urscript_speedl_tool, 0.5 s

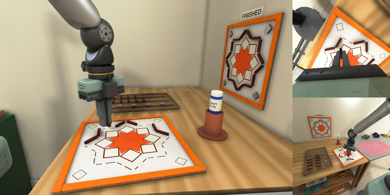R -115 194 421, 1 100 0, 68 0 74, 7. Base. Camera 1024, 0 29 96, 100 1 0

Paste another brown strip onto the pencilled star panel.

speedl(in_tool([-0.039, -0.120, 0.030, -0.01, 0.00, -0.26]), a=5)
rq_move(241)
set_base([0.000, 0.000, 0.000])
